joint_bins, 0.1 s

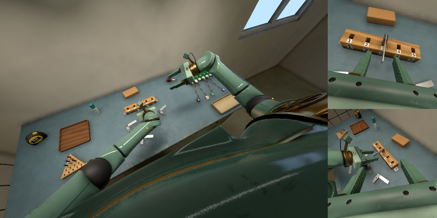R joints 19 47 -10 93 -107 82 -85, 487 -283 225, 35 76 -55, 91 -41 1, 80. L joints 36 -12 -73 55 -8 -74 -74, 507 -95 57, 82 0 -58, 0 -100 0, 50. Torso joints 431. Camera 99 -33 655, 48 -25 -84, -47 -88 0

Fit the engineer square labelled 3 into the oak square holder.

128 128 128 128 128 128 128 186 126 130 129 135 129 123 126 116 128
